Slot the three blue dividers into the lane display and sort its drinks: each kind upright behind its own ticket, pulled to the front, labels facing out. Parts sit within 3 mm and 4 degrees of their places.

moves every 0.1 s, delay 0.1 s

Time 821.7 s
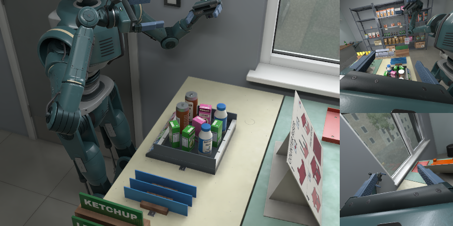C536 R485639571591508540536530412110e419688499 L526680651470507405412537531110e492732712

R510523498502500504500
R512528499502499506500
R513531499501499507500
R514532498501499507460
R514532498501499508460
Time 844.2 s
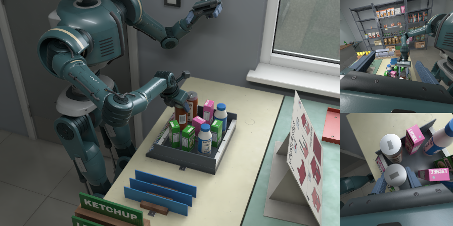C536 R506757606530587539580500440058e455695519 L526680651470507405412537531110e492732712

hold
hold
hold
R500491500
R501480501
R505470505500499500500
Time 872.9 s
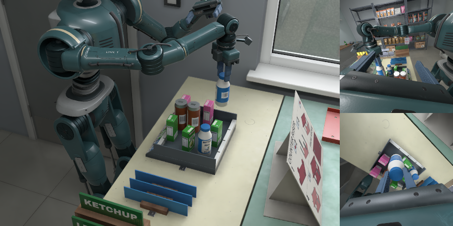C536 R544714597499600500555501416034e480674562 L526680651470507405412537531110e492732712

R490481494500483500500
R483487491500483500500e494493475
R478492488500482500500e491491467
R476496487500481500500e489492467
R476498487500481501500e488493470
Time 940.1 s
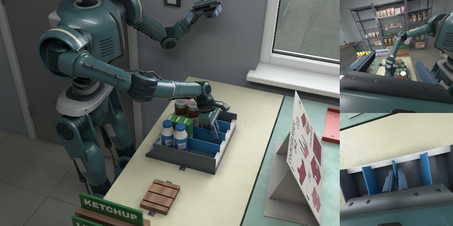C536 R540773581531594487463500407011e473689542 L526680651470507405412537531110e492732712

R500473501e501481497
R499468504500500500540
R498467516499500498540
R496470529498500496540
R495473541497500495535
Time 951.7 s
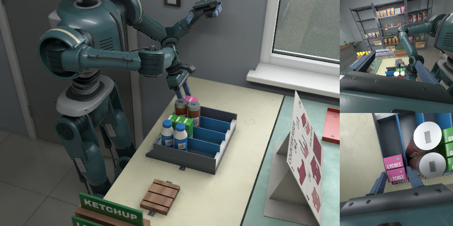C536 R510755622532594487464500407056e479674559 L526680651470507405412537531110e492732712

R496451489498484494540
R493454482498483493540
R489462473499483493540
R486473467500483494535e474478453
R487491471500487496500
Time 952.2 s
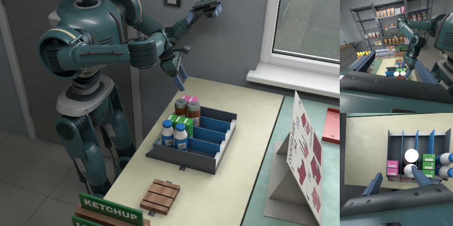C536 R507732612546589497493500400089e470659540 L526680651470507405412537531110e492732712

R491504480500491497500
R496506491500495498500
hold
hold
hold
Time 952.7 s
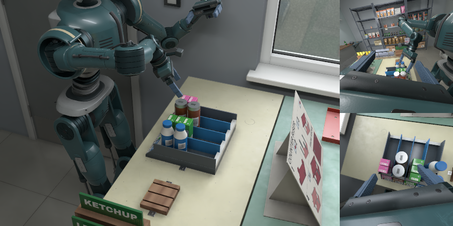C536 R503732605550587503506500400110e466659533 L526680651470507405412537531110e492732712

hold
hold
hold
hold
hold
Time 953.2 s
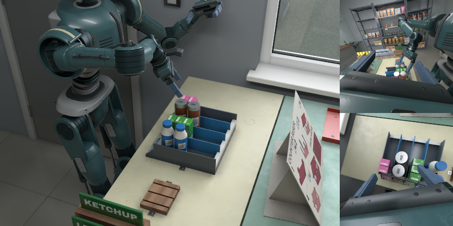C536 R503732605550587503505500400110e466659533 L526680651470507405412537531110e492732712

hold
hold
hold
hold
hold
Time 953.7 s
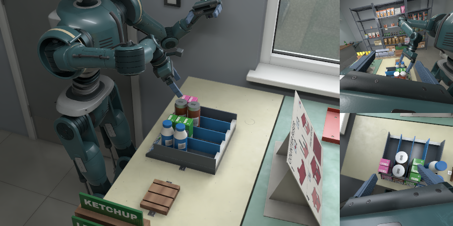C536 R503732605550587503505500400110e466659533 L526680651470507405412537531110e492732712

done
